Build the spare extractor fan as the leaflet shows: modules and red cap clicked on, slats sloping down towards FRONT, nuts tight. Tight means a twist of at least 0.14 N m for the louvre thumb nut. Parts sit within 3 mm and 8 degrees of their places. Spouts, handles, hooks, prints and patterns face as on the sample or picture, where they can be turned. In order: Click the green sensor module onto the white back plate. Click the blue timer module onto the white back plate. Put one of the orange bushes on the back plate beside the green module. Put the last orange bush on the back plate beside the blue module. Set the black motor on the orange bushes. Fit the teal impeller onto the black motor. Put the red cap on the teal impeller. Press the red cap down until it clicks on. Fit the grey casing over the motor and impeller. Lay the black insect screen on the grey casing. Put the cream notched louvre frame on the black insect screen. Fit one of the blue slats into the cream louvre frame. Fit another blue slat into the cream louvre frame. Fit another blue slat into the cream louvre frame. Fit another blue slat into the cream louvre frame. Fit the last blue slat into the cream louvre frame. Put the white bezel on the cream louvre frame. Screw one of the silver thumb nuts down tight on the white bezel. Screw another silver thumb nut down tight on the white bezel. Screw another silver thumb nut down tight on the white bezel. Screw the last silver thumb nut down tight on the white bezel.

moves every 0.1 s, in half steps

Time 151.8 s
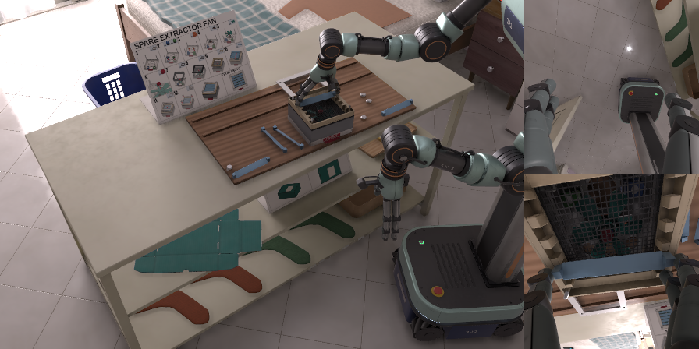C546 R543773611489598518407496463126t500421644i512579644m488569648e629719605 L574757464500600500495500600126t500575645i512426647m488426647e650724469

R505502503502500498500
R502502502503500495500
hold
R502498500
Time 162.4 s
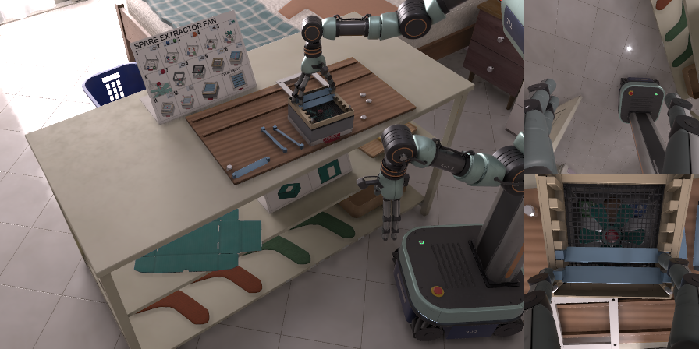C546 R541774614508599485414499450126t500422644i512564648m488580644e616705618 L574757464500600500495500600126t500575645i512426647m488426647e650724469

Ri500498500
hold
Rt500504502m500495503
Rt500500501i500501500m500501500
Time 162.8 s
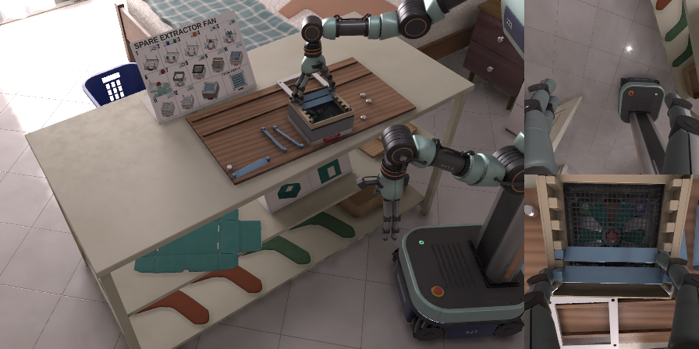C546 R541774614508598485414499450126t500422644i512562648m488580644e616705618 L574757464500600500495500600126t500575645i512426647m488426647e650724469

Rt500499500i500503500m500502499
Rt500498499i500505500m500503498
R504498499t500497497i500505500m500504497
Rt500493495i500513495m500506495
Rt500495496i500514494m500502498
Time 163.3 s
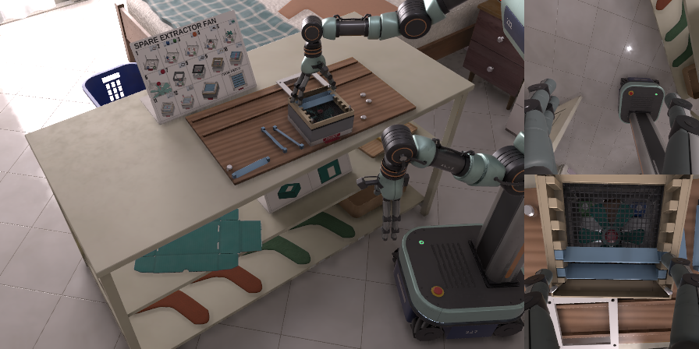C546 R541774614508598485414499450126t500418641i512569648m488584641e616705618 L574757464500600500495500600126t500575645i512426647m488426647e650724469

Rt500498499i500512495m500499500
Ri500507497
Ri500504498
Rt500501501m500498501
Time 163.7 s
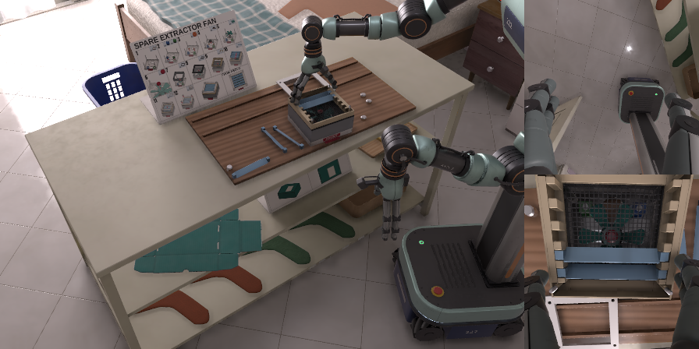C546 R541774614508598485414499450126t500415640i512582642m488584641e616706618 L574757464500600500495500600126t500575645i512426647m488426647e650724469

hold
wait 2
R502492502
R502486502
R502478500
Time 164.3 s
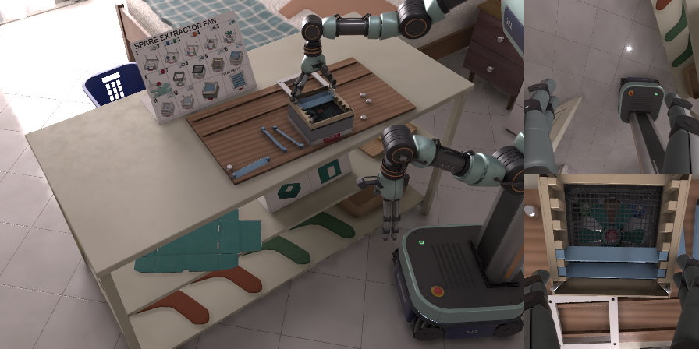C546 R541773614508598485414499450126t500416641i512582642m488583641e616706618 L574757464500600500495500600126t500575645i512426647m488426647e650724469

R504472499
R504474499
R504482501
hold
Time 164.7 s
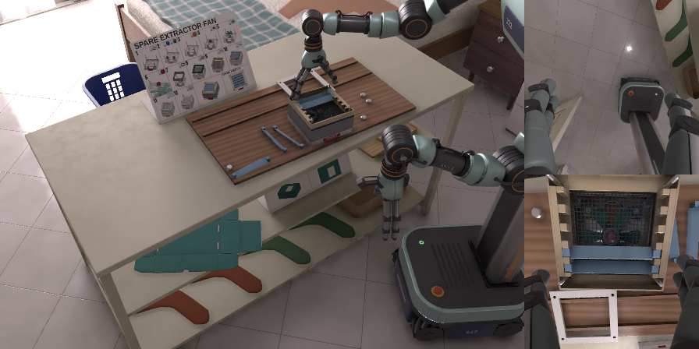C546 R541768614508599485414499450126t500416641i512582642m488583641e617706618 L574757464500600500495500600126t500575645i512426647m488426647e650724469

hold
R502498500
hold
hold
B505504500
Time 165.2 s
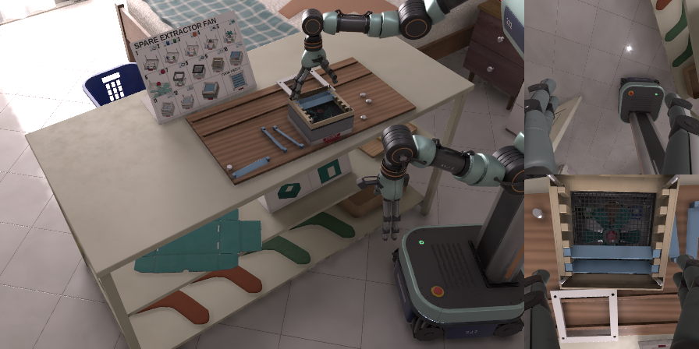C546 R541768614508598485414499450126t500416641i512582642m488583641e616706618 L574757464500600500495500600126t500575645i512426647m488426647e650724469

B514510500
B524517500
B533523501
B541529501
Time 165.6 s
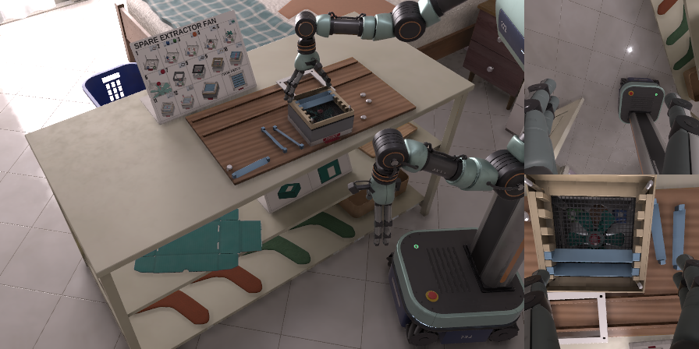C546 R535768610507598484414498450126t500416641i512582642m488583641e607706611 L568756460500600500495500600126t500575645i512426647m488426647e641724462

B546533501
B551536501
B554538501
B554538501
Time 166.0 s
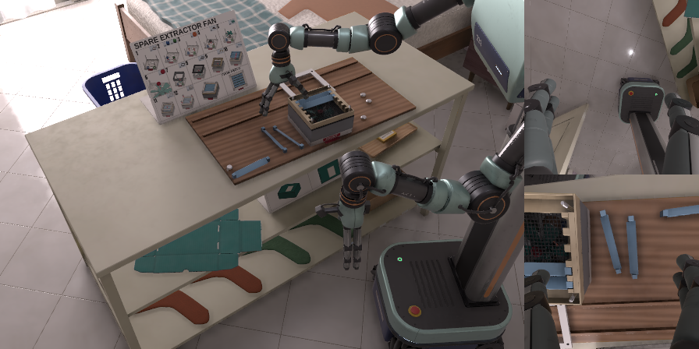C546 R514768593508598485414499449126t500416641i512582642m488583641e587706595 L548757443500600500494500600126t500575645i512426647m488426647e620724445

B552537501
B548534501
B544531501
B537526501
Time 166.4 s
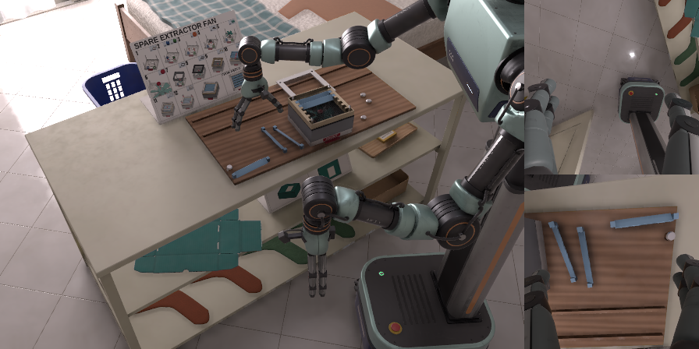C546 R490768573508599485414499449126t500416641i512582642m488583641e566706578 L525757423500600500494500600126t500575645i512426647m488426647e601724429

B530521500
B521515500
B511508500
hold
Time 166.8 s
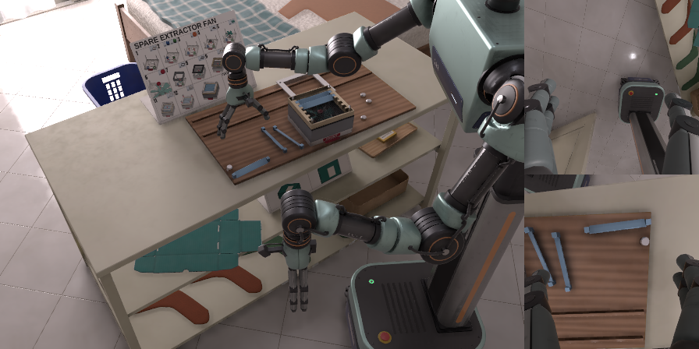C546 R481768565508599485414499449126t500416641i512582642m488583641e557707571 L515757416501600500494500600126t500575645i512426647m488426647e592724421

hold
hold
hold
hold
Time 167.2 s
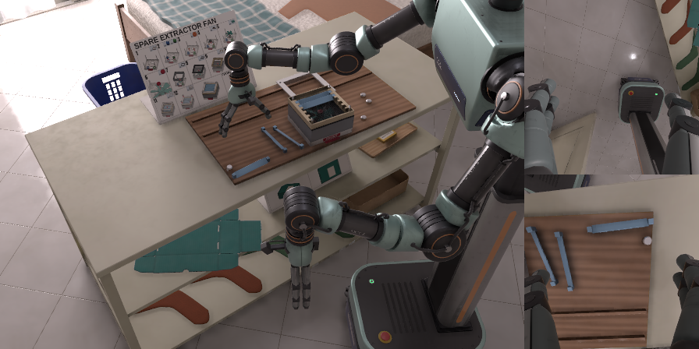C546 R483768567508598484414499449126t500416641i512582642m488583641e557706571 L517756417500600500494500600126t500575645i512426647m488426647e592724422

hold
hold
hold
hold
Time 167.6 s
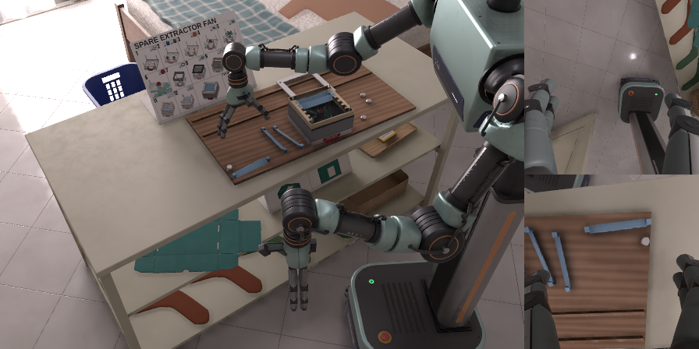C546 R481768566508598485414499449126t500416641i512582642m488583641e557706571 L516757416500600500494500600126t500575645i512426647m488426647e591724421

hold
R504490501500496500500t500497498i500503498m500503498
R509486504500490500500
R517492513500476500500
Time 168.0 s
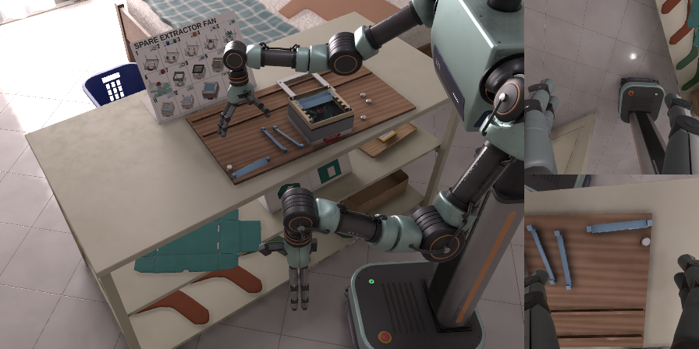C546 R482767566508599485416499446126t500414639i512584640m488584640e557707571 L516757416500600500494500600126t500575645i512426647m488426647e591724421

R527504519500460500500t500499499
R534514525500446500500
R539524526500438500500
R539530526500434498500
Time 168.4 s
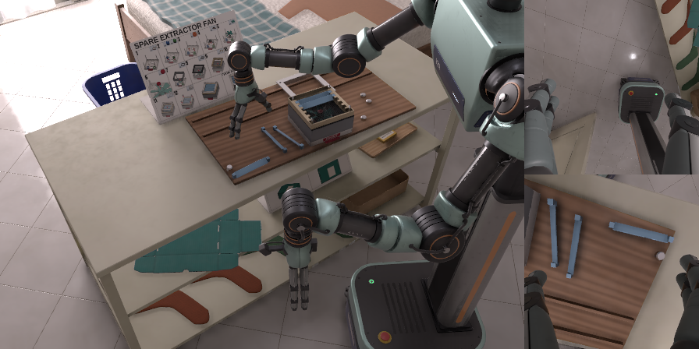C546 R488769571513599488436499423126t500413639i512585640m488586640e561710573 L516757416500600500494500600126t500575645i512426647m488426647e591724421

R536530525500434498500
R534532523500434500500
R534532523500434500500
R534532523502434500500
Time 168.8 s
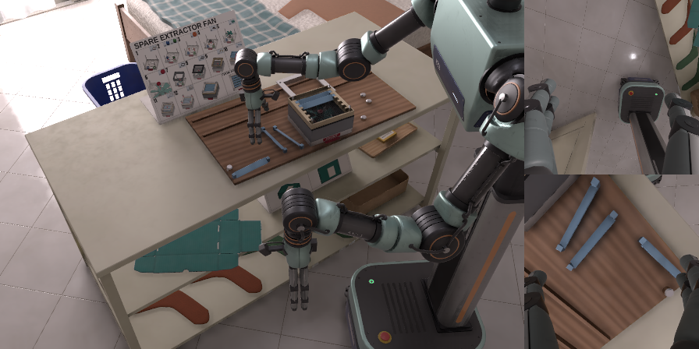C546 R496777577518598497487499401126t500413639i512585640m488586640e565714574 L516757416500600500494500600126t500575645i512426647m488426647e591724421

R536534523500434500500
R533534521500436500500
R531536522500436500500
R529534518500440498500
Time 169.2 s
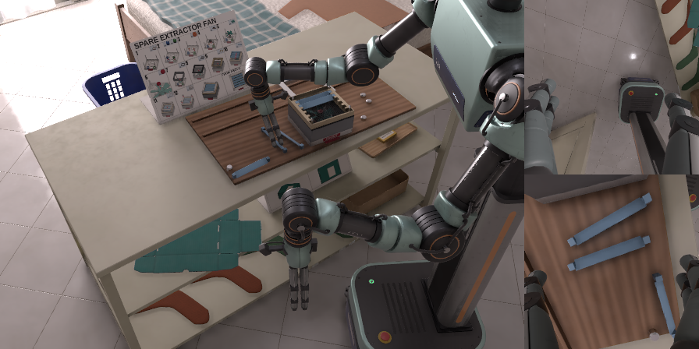C546 R503785582517598506535499406126t500413639i512585640m488586640e572719574 L516757416500600500494500600126t500575645i512426647m488426647e591724421

R524530517500448498500
R519524510500462500500
R512518508500478500500
R507508503500488500500
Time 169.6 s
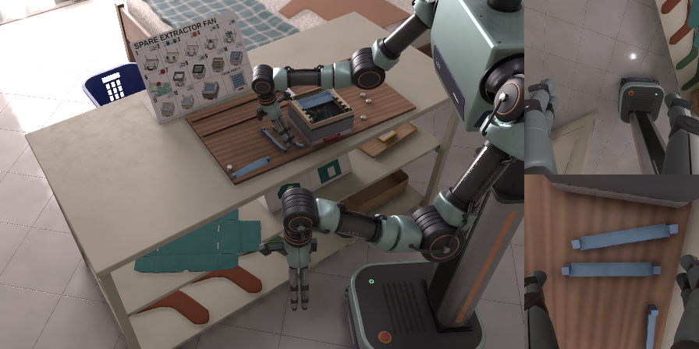C546 R506791585516598510561499421126t500413639i512585640m488586640e576722575 L516757416500600500494500600126t500575645i512426647m488426647e591724421

hold
hold
hold
R502504500
R500512498
